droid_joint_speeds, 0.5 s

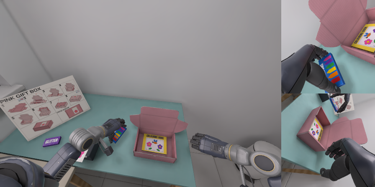R joints 102 52 -103 115 84 -56 -84, 402 -237 883, 50 0 -87, 15 98 9, 40, tips 15 20 125, 21 74 125, 4 74 125, -12 75 122, -28 77 109. L joints 107 38 -116 122 35 -51 -6, 414 194 864, 23 -4 -97, -87 44 -22, 96, tips 14 11 123, 21 -101 126, 4 -99 125, -12 -100 122, -28 -97 106. Torso joints 578. Base. Camera 114 14 1447, 74 13 -66, 17 -99 0

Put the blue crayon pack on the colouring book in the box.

[0.00, 0.00, 0.00, 0.00, 0.00, 0.00, 0.00, 0.58, 0.000, 0.000, 0.000, 0.000, 0.000, 0.000, 0.000, 0.000, 0.000, 0.000, 0.000, 0.000, 0.000, 0.000, 0.000, -0.32, -0.47, -0.74, 0.05, -1.86, -0.58, 1.73, 0.15, 0.002, 0.000, 0.000, 0.000, 0.000, 0.000, 0.000, 0.000, 0.000, 0.000, 0.002, 0.000, 0.000, 0.000, 0.000, 0.000, 0.000, 0.000, 0.000]
